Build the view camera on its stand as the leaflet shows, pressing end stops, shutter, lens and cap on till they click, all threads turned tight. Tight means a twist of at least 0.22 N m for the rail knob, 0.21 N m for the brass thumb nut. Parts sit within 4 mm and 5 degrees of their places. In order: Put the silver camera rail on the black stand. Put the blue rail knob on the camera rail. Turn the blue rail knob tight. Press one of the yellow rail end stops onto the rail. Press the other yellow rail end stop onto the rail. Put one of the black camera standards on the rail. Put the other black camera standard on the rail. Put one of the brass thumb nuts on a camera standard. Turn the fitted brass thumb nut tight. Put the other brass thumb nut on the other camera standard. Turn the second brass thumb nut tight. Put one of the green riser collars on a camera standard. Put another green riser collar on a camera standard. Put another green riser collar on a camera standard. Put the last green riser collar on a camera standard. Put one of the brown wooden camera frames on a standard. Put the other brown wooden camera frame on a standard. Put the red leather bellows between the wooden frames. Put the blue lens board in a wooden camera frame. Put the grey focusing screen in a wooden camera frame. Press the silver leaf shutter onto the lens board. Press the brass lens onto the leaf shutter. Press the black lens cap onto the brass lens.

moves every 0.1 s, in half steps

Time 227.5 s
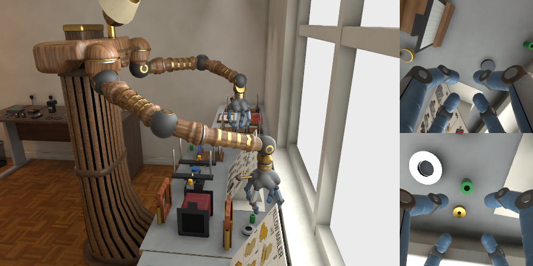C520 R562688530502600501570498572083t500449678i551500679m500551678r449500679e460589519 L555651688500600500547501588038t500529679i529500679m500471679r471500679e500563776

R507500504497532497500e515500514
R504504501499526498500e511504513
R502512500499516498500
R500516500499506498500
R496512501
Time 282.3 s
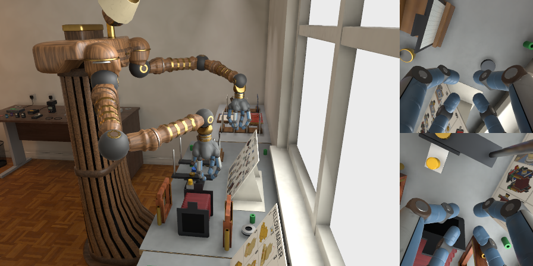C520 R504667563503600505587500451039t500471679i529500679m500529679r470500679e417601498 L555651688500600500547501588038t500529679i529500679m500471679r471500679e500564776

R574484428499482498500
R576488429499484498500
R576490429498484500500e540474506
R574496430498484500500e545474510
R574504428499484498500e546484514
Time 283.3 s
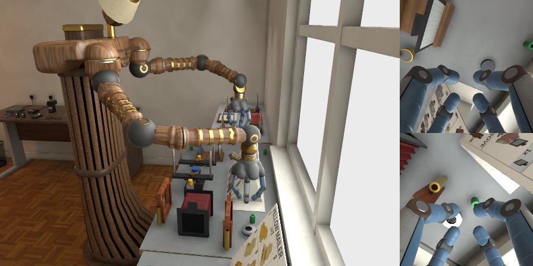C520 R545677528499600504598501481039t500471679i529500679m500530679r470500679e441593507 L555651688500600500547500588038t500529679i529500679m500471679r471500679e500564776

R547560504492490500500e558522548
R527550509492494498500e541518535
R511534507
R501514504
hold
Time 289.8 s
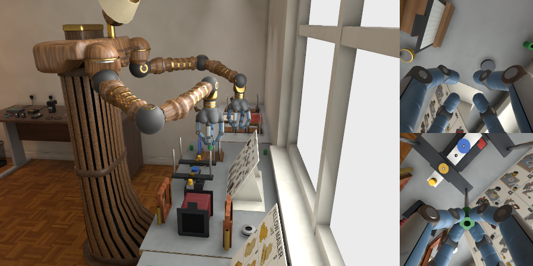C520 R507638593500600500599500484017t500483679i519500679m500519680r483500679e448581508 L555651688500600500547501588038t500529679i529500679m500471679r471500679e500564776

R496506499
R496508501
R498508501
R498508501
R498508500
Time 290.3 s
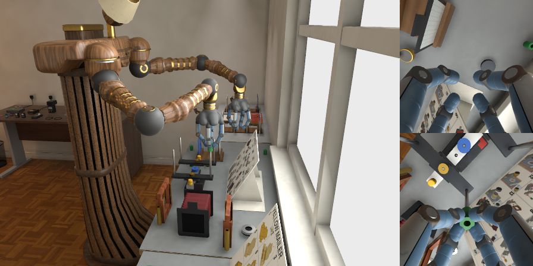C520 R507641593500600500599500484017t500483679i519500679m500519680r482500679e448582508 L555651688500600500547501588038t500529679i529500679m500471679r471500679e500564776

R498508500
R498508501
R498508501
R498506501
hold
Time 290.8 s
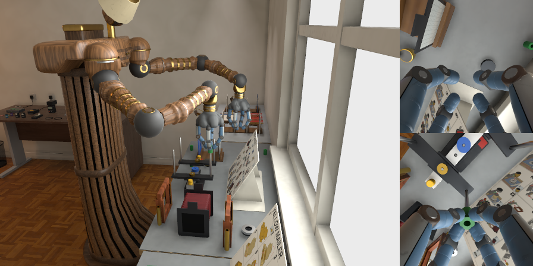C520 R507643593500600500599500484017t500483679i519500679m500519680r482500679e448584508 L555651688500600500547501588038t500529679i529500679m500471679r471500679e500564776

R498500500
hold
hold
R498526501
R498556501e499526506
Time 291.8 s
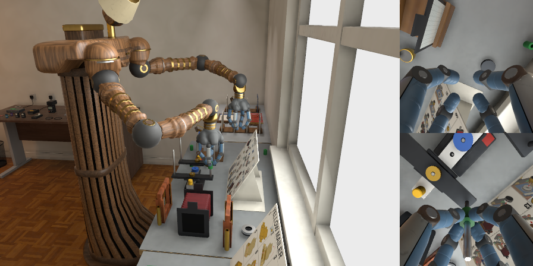C520 R507667593500600500599500484017t500483679i519500679m500519680r482501679e444596510 L555651688500600500547501588038t500529679i529500679m500471679r471500679e500564776

R496552501
R496536501
R497526503t500510494i486499492m501484491r513500493
Rt500503499i495500498m500495498r504500498
R498502501t500499500i501500500m500501500r499500500
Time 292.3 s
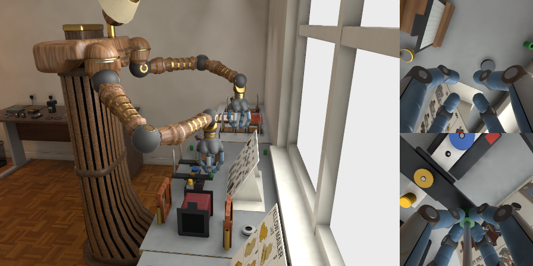C520 R507677593500600500599500484017t500483679i519500679m500520680r482501679e443600511 L555651688500600500547501588038t500529679i529500679m500471679r471500679e500563776

Rt500498500i502500500r499500500
Rt500498500i502500500m500501500r499500500
Rt500498500i502500500m500502500r498500500
Rt500494500i505500500m500505499r495500499
Rt500492500i508500500m500508499r491499499
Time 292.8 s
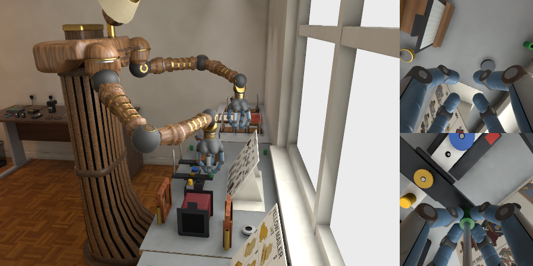C520 R507677594500600500599500484025t500479679i522500679m500523680r479501679e443601511 L555651688500600500547501588038t500529679i529500679m500471679r471500679e500563776

Ri506500500m500506499r493499500
Rm500503500r496499500
Rr499500500
hold
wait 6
R498472500 L472502495
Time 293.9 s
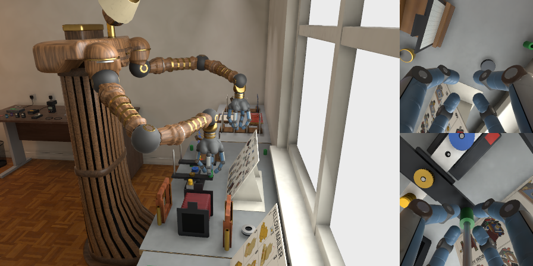C520 R507677594500600500599500484037t500473679i528500679m500528679r472500679e443600511 L555651688500600500547501588038t500529679i529500679m500471679r471500679e500563776

R498444500 L443504489500498500500
R496432499e516464496 L419508485e492504515
R496430501 L405510484500498500500e490506516
R498428501 L399512482500496500500e493510513
R498430501 L398514480e494510507
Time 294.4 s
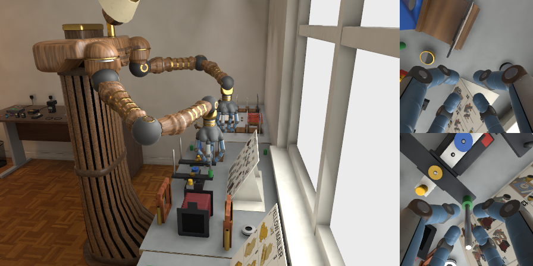C520 R507659593501600500599499484037t500472679i528500679m500528679r472500679e445591509 L534654684501600499545500589038t500529679i529500679m500471679r471500679e497564780

R498432500 L397518482500498502500e498514501
R502430500 L400518480500498502500
R504440493 L400526480
R511446480 L402526481500498502500
R520470462 L401534483e506532485
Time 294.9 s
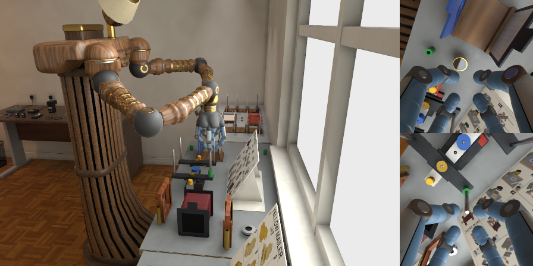C520 R509642591500600500599500484037t500472679i528500679m500528679r472500679e447583507 L507660678500600499543501590038t500529679i529500679m500471679r471500679e497570781

R528492445 L403538483500498502500e507534479
R539510429 L412548481e509544473
R546524419498500500500 L420560483500498500500
R546532417 L437572488
R542534424e489506495 L454576492500498500500
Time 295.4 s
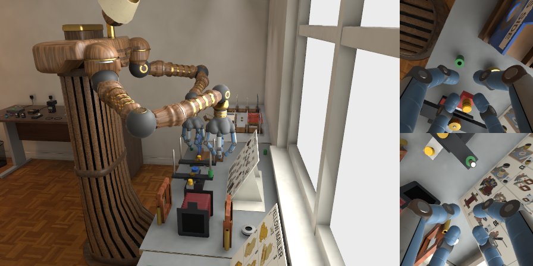C520 R520645572500600500599501484037t500472679i528500679m500528679r472500679e441583504 L484675674500600499541500591038t500529679i529500679m500471679r471500679e498583775

R534530441e491504496 L474568497
R523520458 L489550501
R509510480 L496526501
hold
R498498501
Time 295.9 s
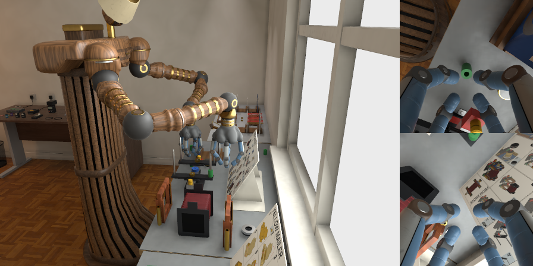C520 R525651562500600500599500484037t500472679i528500679m500528679r472500679e439584503 L481687673500600500541500591038t500529679i529500679m500471679r471500679e497591773

hold
L500500502
hold
R499498504
hold
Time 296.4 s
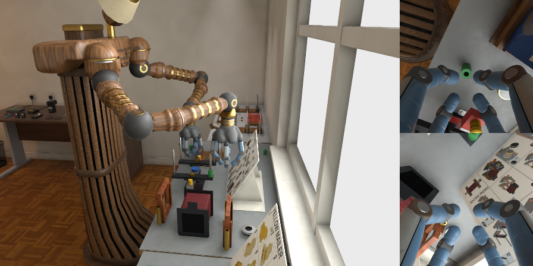C520 R526651562500600500599500484037t500472679i528500679m500528679r472500679e439584503 L481687673500600499541500591038t500529679i529500679m500471679r471500679e497591773

L500500502
hold
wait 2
L498522501
L498546501
L498548501
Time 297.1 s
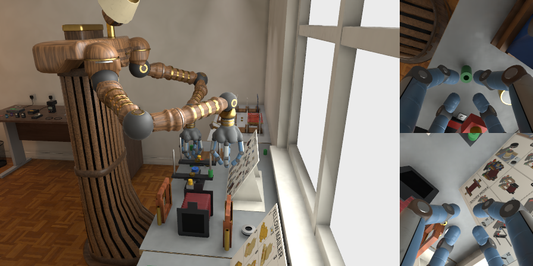C520 R526651562500600500599500484037t500472679i528500679m500528679r472500679e439584503 L481692673500600500541500591038t500529679i529500679m500471679r471500679e497594772

L498538501500500500500
L498532501
L498528501
L498514501
L498504501
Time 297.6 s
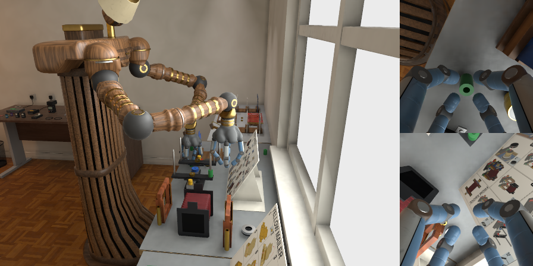C520 R526651562500600500599500484037t500472679i528500679m500528679r472500679e439584503 L481701673500600500541500591038t500529679i529500679m500471679r471500679e496599771

hold
Lt500497500i498500500m500502500r503500500
Lt500491500i492500500m500508500r508500500
Lt500487500i489500500m500511500r512500500
Lt500488500i488500500m500512500r513500500
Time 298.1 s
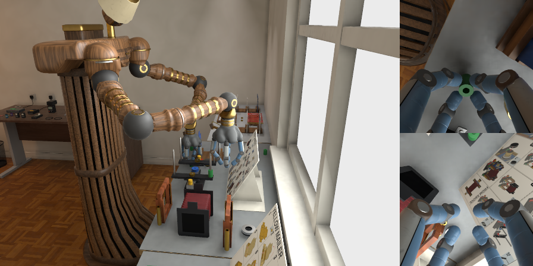C520 R526651562500600500599500484037t500472679i528500679m500528679r472500679e439584503 L481701673500600500541500591021t500519680i521500679m500478679r479500680e495599772

Lt500494500i495500500m500505500r506500500
Lt500496497i497500498m500504497r504500497
Lt500492495i490500494m500511493r511500493
Lt500487492i484500490m500518489r517500489
Lt500486492i482500490m500520489r519500489
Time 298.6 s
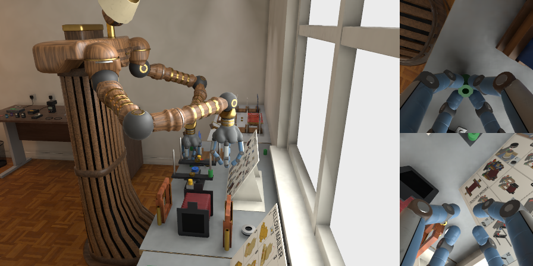C520 R526651562500600500599500484037t500472679i528500679m500528679r472500679e439584503 L481701673500600500541500591018t500517679i519500678m500479679r481500679e495599772

Li483500490
Lr518500490
hold
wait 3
L498498500
hold
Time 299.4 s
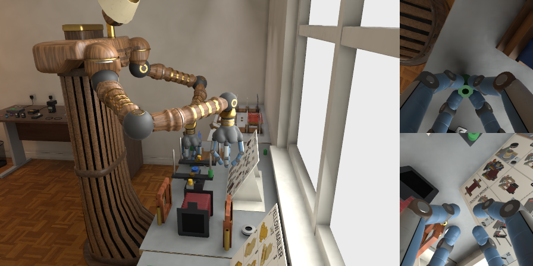C520 R526651562500600500599500484037t500472679i528500679m500528679r472500679e439584503 L481701673500600500541500591018t500517679i519500678m500479679r481500679e495599771

L498498501
hold
hold
L500474502
L500446502e512464503
L498434501t500488493m499519489r518499490
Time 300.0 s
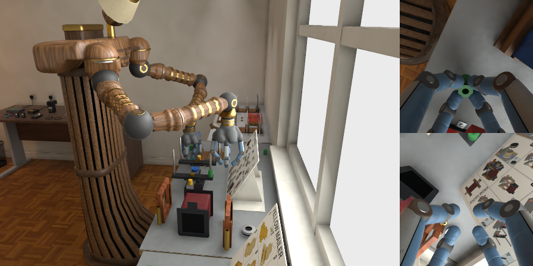C520 R526651562500600500599500484037t500472679i528500679m500528679r472500679e439584503 L481695673500600499541501591018t500517679i519500678m500479679r481500679e497595772

L498432501
L498424500
L497418495
L495410486
L491404477
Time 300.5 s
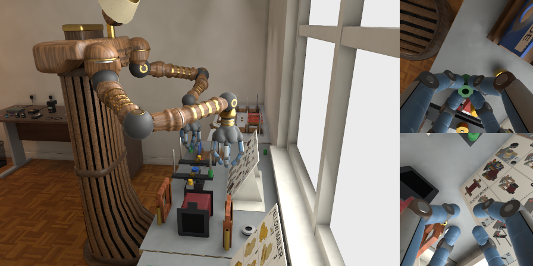C520 R526651562500600500599500484037t500472679i528500679m500528679r472500679e439584503 L481673672500600499541501591018t500517679i518500678m500479679r481500679e500584772

R498498501 L488402466e530448464
L486406457
L484410448
L482414442
L479420437e533462422
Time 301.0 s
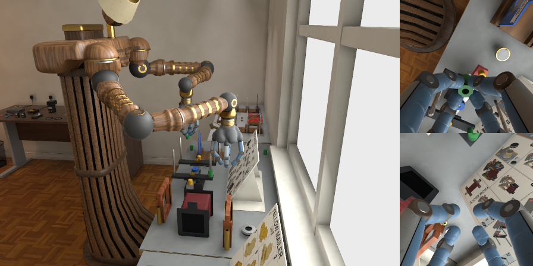C520 R526651562500600500599500484037t500472679i528500679m500528679r472500679e439584503 L477648659500600500541500591018t500517679i518500678m500479679r481500679e508571758

L479424430i485499491r518498490e532458417
L478430424e527464410
Re504498501 L475438419e523468403
L472448414e518470397
L473454413i485500492m502520489r518496490
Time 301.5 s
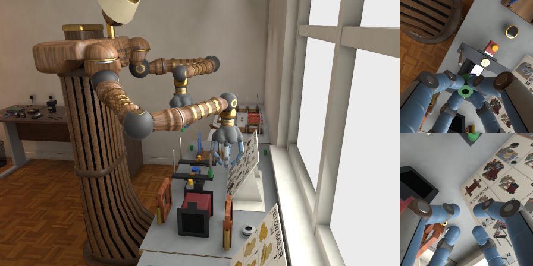C520 R525651562500600500599500484037t500472679i528500679m500528679r472500679e439583503 L471630638500600500541500591018t500516678i518500678m499479679r481501679e515560732

L472466408
L469480405498500500500
L469496403e494496393
L470512408e491502405
L473530419
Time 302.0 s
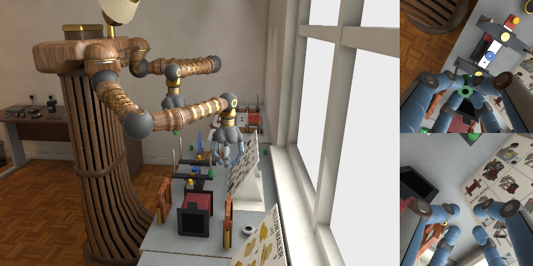C520 R525651562500600500599500484037t500472679i528500679m500528679r472500679e439583503 L464626611500600500541500591018t500516678i518500678m499479679r481500679e515558701

L480544435
L487550462496502499500
L493546486t500489494r518495490
L498528501
L499508504
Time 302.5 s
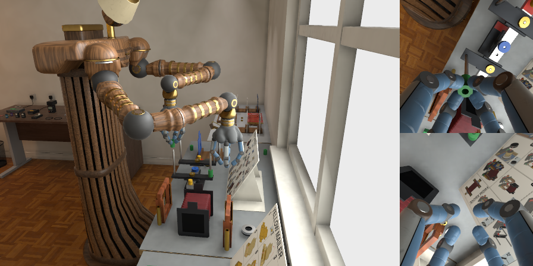C520 R526651562500600500599500484037t500472679i528500679m500528679r472500679e440583503 L461637601500600500542500591018t500516678i518500678m500479679r481500679e513565691

hold
hold
hold
hold
L501500504
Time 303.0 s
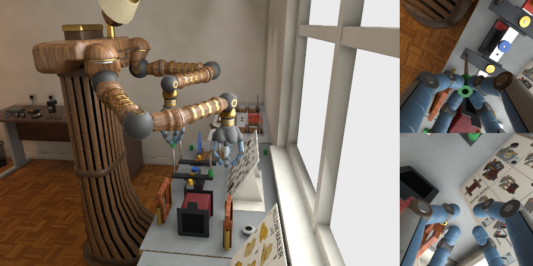C520 R525651562500600500599500484037t500472679i528500679m500528679r472500679e439583503 L461638601500600499542501591018t500516678i518500678m500479679r481500679e513565692

L499504504
L499508504
L498508501
L498508501e500502500
L497510503e500500500
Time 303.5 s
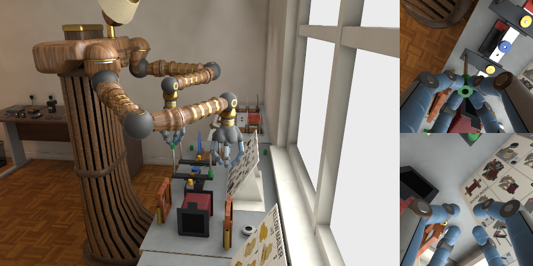C520 R526651562500600500599500484037t500472679i528500679m500528679r472500679e440583503 L461640601500600499542501591018t500516678i518500678m500479679r481500679e513566692

L497510503i485499492m502521489r518495490
L498508501
L500508502
L499510504
L497508503
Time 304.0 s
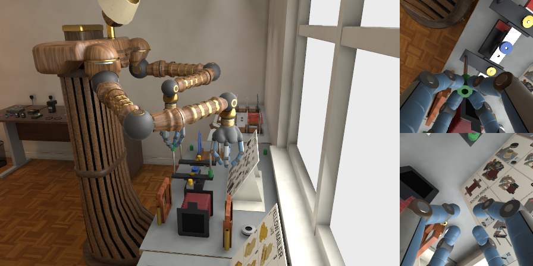C520 R526651562500600500599500484037t500472679i528500679m500528679r472500679e440583503 L461643601500600499542501591018t500516678i519500678m500479679r482499679e513567692

hold
hold
Lt499490495i484498492m501522488
hold
hold
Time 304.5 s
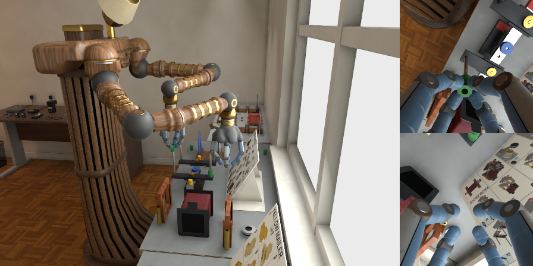C520 R526651562500600500599500484037t500472679i528500679m500528679r472500679e440583503 L461643601500600499542501591018t500516678i519499679m500479679r482499679e513568692

hold
L500528502
L500556502
L498572501e496538499
L498576501
